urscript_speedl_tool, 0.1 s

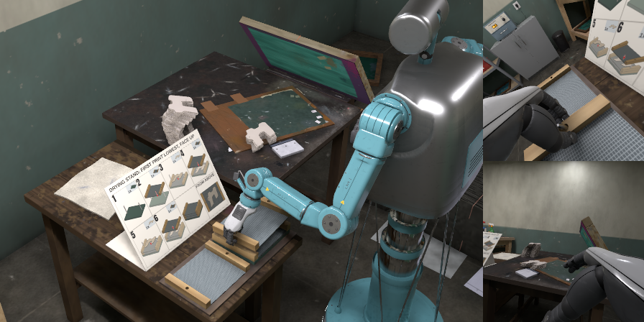R 567 1301 1980, -70 67 -23, -62 -41 67, 96, tips 15 -12 123, 21 106 124, 4 106 125. L -12 1406 1469, 1 97 24, 59 -20 78, 17, tips 16 -29 125, 21 -61 125, 4 -62 125. Base. Camera 1500, 0 60 80, 100 -1 0

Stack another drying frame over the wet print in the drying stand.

speedl(in_tool([0.000, 0.000, 0.000, 0.00, 0.00, 0.00]), a=5) # right
rq_move(0) # right
set_thumb([0.000, 0.000, 0.000]) # right
set_index([0.000, 0.000, 0.000]) # right
set_middle([0.000, 0.000, 0.000]) # right
speedl(in_tool([-0.002, -0.010, 0.020, 0.00, 0.00, 0.00]), a=5) # left
rq_move(250) # left
set_thumb([0.000, 0.000, 0.000]) # left
set_index([0.000, 0.000, 0.000]) # left
set_middle([0.000, 0.000, 0.000]) # left
set_base([0.000, 0.000, 0.00])
